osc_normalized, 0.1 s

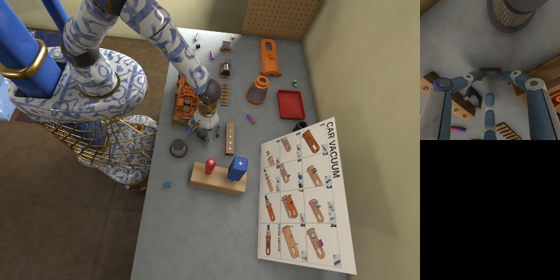R 495 -152 812, 1 0 -100, -39 92 -1, 48, tips 0 -32 147, 28 17 147, -26 15 147. Base. Camera 471 -567 1582, 6 44 -90, 100 5 8

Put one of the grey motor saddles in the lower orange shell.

[0.000, 0.000, 0.006, 0.000, 0.000, 0.000, 0.60, 0.000, 0.000, 0.000, 0.000, 0.000, 0.000, 0.000, 0.000, 0.000, 0.000, 0.000, 0.000]
